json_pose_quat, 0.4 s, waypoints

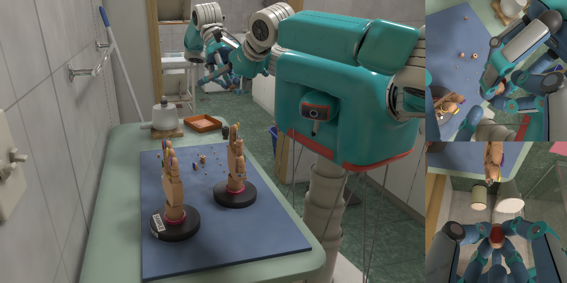R 400 -4 338, -1 68 -74, -71 51 48, 12, tips 0 -14 123, 16 0 123, 0 11 123, -11 0 123. L 399 7 347, 0 -75 -66, 1 -66 75, 47, tips 0 30 123, 95 0 110, 0 -30 123, -95 0 110. Base. Camera 767 699 526, -37 -83 -41, -91 41 -1
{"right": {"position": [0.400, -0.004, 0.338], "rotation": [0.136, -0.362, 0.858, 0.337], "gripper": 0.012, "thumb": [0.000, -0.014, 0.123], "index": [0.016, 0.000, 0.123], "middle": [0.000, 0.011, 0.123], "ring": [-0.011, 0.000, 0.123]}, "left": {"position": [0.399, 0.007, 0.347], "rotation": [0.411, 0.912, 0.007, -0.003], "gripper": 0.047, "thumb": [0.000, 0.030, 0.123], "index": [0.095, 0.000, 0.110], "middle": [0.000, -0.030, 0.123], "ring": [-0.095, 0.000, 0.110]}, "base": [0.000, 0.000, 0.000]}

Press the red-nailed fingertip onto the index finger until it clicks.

{"right": {"position": [0.401, -0.002, 0.341], "rotation": [0.122, -0.343, 0.871, 0.331], "gripper": 0.000, "thumb": [0.000, -0.010, 0.120], "index": [0.010, -0.001, 0.120], "middle": [-0.001, 0.004, 0.120], "ring": [-0.007, -0.001, 0.121]}, "left": {"position": [0.399, 0.059, 0.383], "rotation": [0.410, 0.912, 0.005, -0.002], "gripper": 0.046, "index": [0.096, 0.000, 0.108], "ring": [-0.096, 0.000, 0.109]}, "base": [0.000, 0.000, -0.001]}
